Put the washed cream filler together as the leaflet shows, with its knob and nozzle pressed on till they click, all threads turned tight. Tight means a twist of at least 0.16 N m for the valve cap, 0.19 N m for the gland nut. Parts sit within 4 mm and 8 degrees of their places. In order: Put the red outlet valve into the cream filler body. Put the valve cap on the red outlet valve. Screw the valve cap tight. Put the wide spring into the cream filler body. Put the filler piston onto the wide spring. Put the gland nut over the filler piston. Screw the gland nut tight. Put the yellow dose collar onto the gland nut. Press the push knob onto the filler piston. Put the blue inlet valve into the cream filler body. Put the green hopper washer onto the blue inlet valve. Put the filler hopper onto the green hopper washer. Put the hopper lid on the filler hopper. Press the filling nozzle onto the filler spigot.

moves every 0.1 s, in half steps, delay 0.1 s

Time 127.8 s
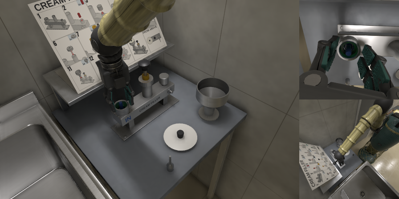C543 R471626387500600499589500546053e539499317

R535454490
R559444492502500499497
R578452498
R589466507
R598478514
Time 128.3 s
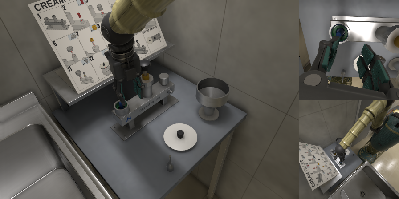C543 R483616385500600500589500546050e549490312

R602484519
R600488520500500500497
R602492524
R600496526
R598500527
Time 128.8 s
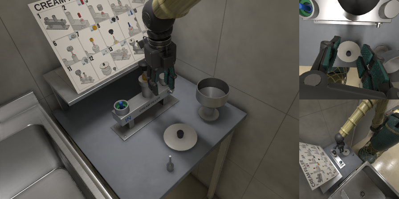C543 R510612390499600500589500546047e568483313

R599502529499500498497
R601504528
R600504531
R600508531
R598512531
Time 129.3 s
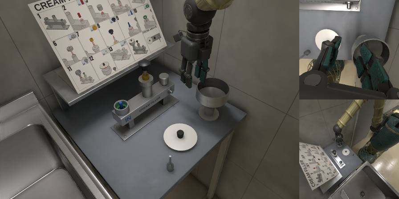C543 R537613398499600500589501546044e585480317

R595518530
R591522530
R575524527
R556524521
R529516509
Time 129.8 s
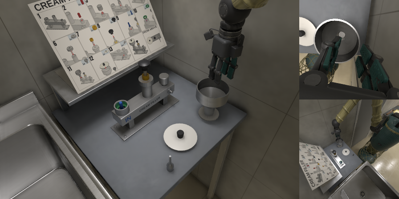C543 R561618406499600500589501546044e599481324

R509504501
hold
hold
R497528499500500500484
R497556499500500500480
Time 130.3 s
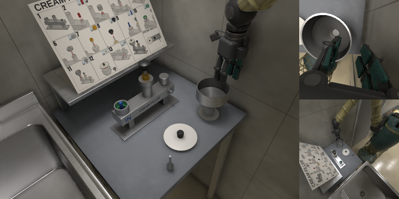C543 R565620407500600500589500546044e600482325

R497560499
R497542499
R499520498
hold
hold
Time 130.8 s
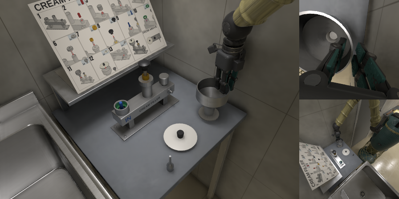C543 R565632407500600500589500546024e597486332

R499498498500500500476
hold
hold
hold
hold
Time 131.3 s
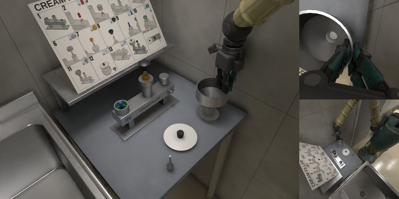C543 R565632407500600500589500546008e597486332

hold
R500472500
R499444498
R496422482
R489416463
R468418456
